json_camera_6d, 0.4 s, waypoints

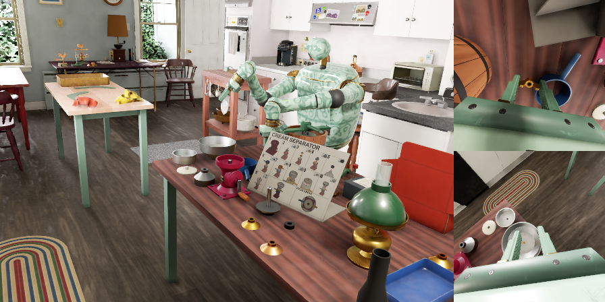R -30 -288 2055, -67 71 23, -1 -32 95, 34. L 210 -7 1833, -4 95 32, -94 7 -33, 39. Base. Camera 709, 4 -95 -32
{"right": {"position": [-0.030, -0.288, 2.055], "rotation": [-0.745, -0.631, -0.217, -0.007, -0.318, 0.948], "gripper": 0.034}, "left": {"position": [0.210, -0.007, 1.833], "rotation": [0.334, 0.311, -0.890, -0.942, 0.074, -0.327], "gripper": 0.039}, "base": [0.000, 0.000, 0.000]}

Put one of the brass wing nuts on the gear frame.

{"right": {"position": [-0.030, -0.288, 2.055], "rotation": [-0.745, -0.631, -0.217, -0.007, -0.317, 0.948], "gripper": 0.034}, "left": {"position": [0.236, -0.096, 1.826], "rotation": [0.071, 0.321, -0.944, -0.997, -0.009, -0.078], "gripper": 0.030}, "base": [0.000, 0.000, 0.000]}
